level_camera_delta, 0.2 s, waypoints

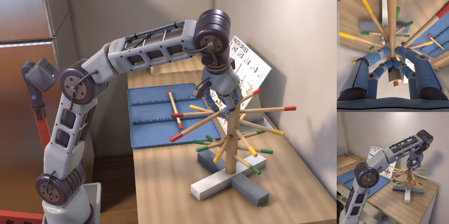R 135 441 829, 19 91 36, -68 -15 72, 11, tips 19 -14 146, 18 13 146, -18 7 147, -18 -8 147. Camera 722, -2 48 88, 100 4 0

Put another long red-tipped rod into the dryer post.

R469504468501501499511t500494500i500506500m500511499r500490499
